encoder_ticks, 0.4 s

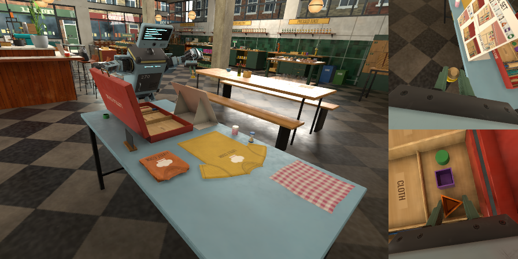R joints 123 60 -114 86 75 -44 34, 635 -429 28, 48 0 -88, 3 -100 2, 43. L joints 151 65 -101 129 -101 65 -131, 514 238 290, 64 -22 -74, -33 -94 0, 25. Torso joints 357. Base. Camera 2024 -978 588, -70 58 -41, 63 78 4
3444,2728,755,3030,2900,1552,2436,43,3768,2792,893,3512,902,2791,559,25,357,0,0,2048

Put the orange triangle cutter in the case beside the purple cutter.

3445,2729,756,3031,2900,1550,2435,58,3768,2792,893,3512,902,2791,559,11,357,0,0,2048
